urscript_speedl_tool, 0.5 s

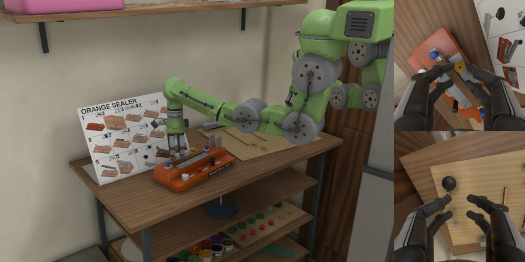R 468 581 1647, 0 100 0, -93 0 -36, 28, tips 18 -22 146, 18 22 146, -18 22 147, -18 -22 147. L -84 620 1285, 0 100 0, -16 0 99, 25, tips 18 20 147, 18 -21 147, -18 -19 147, -18 19 147. Base. Camera 716, 0 38 92, 100 1 0

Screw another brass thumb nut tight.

speedl(in_tool([0.000, 0.000, 0.000, 0.00, 0.00, 0.00]), a=5) # right
rq_move(198) # right
set_thumb([0.000, 0.000, 0.000]) # right
set_index([0.000, 0.000, 0.000]) # right
set_middle([0.000, 0.000, 0.000]) # right
set_ring([0.000, 0.000, 0.000]) # right
speedl(in_tool([0.016, 0.026, 0.000, 0.01, -0.01, -2.23]), a=5) # left
rq_move(206) # left
set_thumb([0.000, 0.000, 0.000]) # left
set_index([0.000, 0.000, 0.000]) # left
set_middle([0.000, 0.000, 0.000]) # left
set_ring([0.000, 0.000, 0.000]) # left
set_base([0.000, 0.000, 0.000])
